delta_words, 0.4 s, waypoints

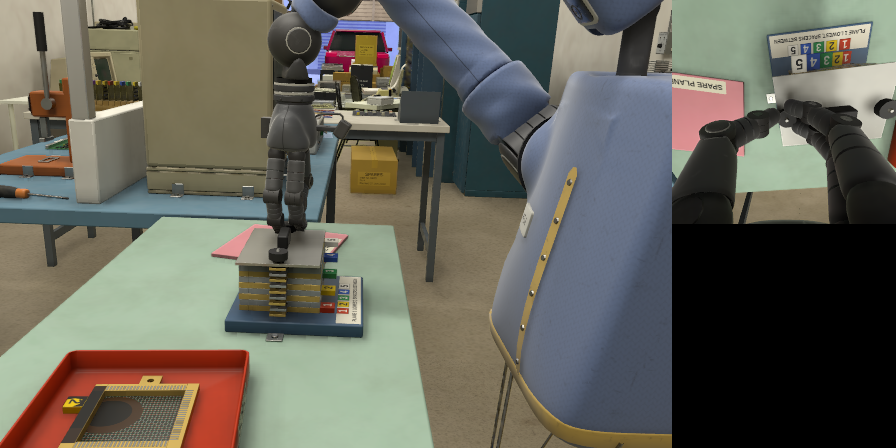R -60 259 887, 0 100 0, -21 0 -98, 9, tips 0 -16 175, 15 9 175, -15 22 178. Base. Camera 379, 1 29 96, 100 -3 0

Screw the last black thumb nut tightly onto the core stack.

R left 3 cw 1 open 7t500496501i500504500m500504500 B500500500
